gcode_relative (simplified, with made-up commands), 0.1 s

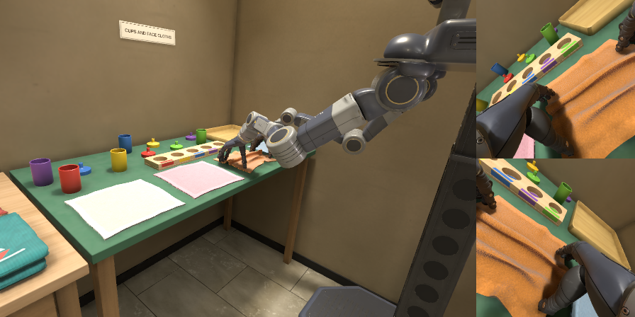R 654 -93 16, 2 4 -100, 100 0 2, 96, tips 16 -8 122, 21 105 125, 4 106 125, -12 106 122, -28 104 102. L 654 109 17, 2 -5 -100, -100 0 -2, 96, tips 15 12 123, 21 -106 124, 4 -106 126, -13 -107 121, -28 -104 102. Base. Camera -43 961 417, 59 -74 -33, -77 -64 7

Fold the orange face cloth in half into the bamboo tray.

T2 M100 (middle) 0.8 0.0 1.2
